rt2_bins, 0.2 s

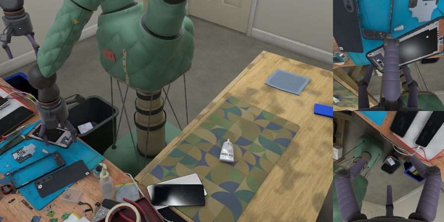R 472 -129 221, 0 1 -100, 93 -38 0, 102. L 565 152 59, -1 -1 -100, 36 -93 1, 86. Camera 887 899 790, -57 -51 -64, -66 75 0

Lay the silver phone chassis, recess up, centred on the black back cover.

0 128 128 128 128 128 128 0 133 142 128 128 129 158 53
